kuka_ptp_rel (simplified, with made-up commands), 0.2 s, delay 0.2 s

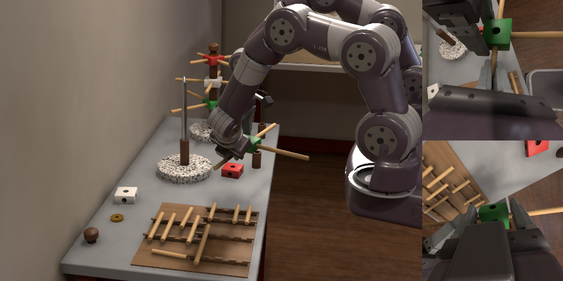R joints -12 30 21 89 0 40 17, 480 -102 189, 1 0 -100, -9 -100 0, 72. L joints -8 20 49 85 85 45 10, 461 -24 185, 16 -73 -67, -94 10 -33, 11. Torso joints 729. Base. Camera -26 1217 763, 38 -84 -38, -91 -41 1

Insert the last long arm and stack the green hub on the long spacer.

R: PTP_REL {A1 -1.21, A2 -5.93, A3 2.03, A4 5.59, A5 -3.57, A6 -6.18, A7 4.12}
L: GRIP(0.0)
